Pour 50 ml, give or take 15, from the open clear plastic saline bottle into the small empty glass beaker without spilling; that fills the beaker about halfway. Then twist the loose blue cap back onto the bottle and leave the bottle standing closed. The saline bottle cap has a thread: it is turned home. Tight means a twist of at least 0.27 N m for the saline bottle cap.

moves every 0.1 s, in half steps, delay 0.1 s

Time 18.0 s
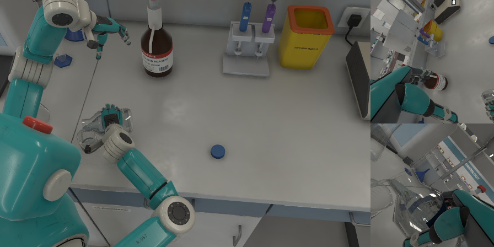C556 R450680376483587547477450584063t513489580i513564583m503563583r492563581l481561572e494669304 L461626388500600500424500435063t510508581i514431582m503430583r492430580l481431568e415631376

R500506496495500512500
R502510495494500519500
R503512496492500527500
R504510498492500532500
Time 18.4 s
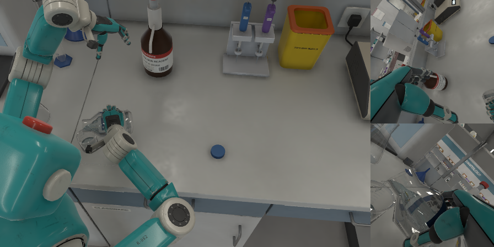C556 R450682375473586544482451585063t513489580i513564583m503563583r492563581l481561572e495671302 L461626388500600500424500435063t510508581i514431582m503430583r492430580l481431568e415631376

R504504498491500530500
R503500496491500525500
R503496496494500519500
R503494496498500513500
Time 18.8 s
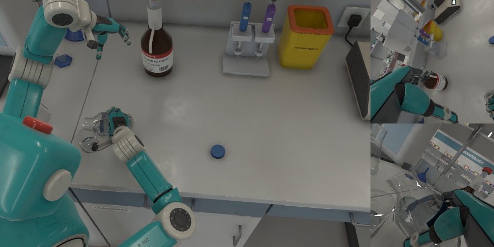C556 R451683376456581538492454589063t513489580i513564583m503563583r492563581l481561572e495672301 L461626388500600500424500435063t510508581i514431582m503430583r492430580l481431568e415631376

hold
hold
hold
hold
